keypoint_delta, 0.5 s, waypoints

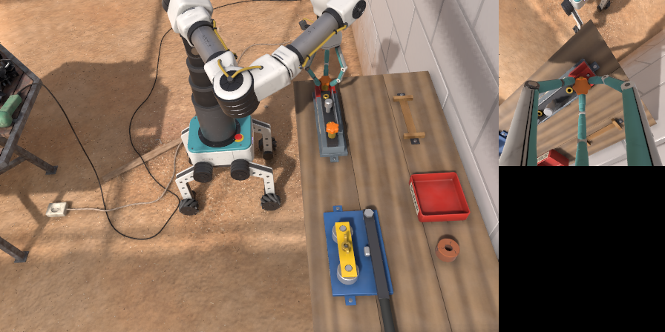R 137 923 1007, 0 100 0, 94 0 35, 33, tips 0 -23 200, 20 11 200, -20 12 200. Base. Camera 1865, -9 80 60, 99 11 0

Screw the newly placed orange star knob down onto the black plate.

R500500500519501556480501443t500535486i459477479m539475480 B500500500
